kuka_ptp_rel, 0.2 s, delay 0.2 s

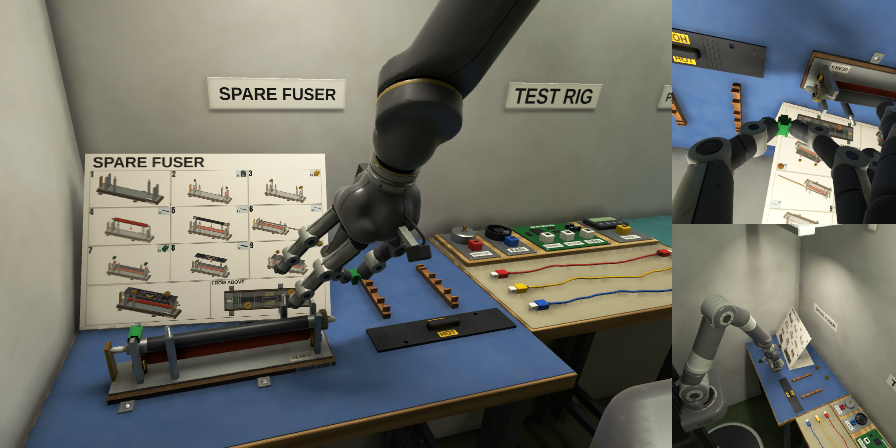R joints 1 24 28 129 -70 18 -21, 533 186 140, 37 9 -93, -19 98 2, 11, tips 0 -19 176, 30 106 170, 0 16 178, -30 106 171. Torso joints 792. Camera 31 351 440, 89 -23 -39, -24 -97 3

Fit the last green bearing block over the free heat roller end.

PTP_REL {A1 -4.09, A2 1.83, A3 -1.75, A4 -1.05, A5 -3.13, A6 0.69, A7 5.21}
GRIP(0.0)
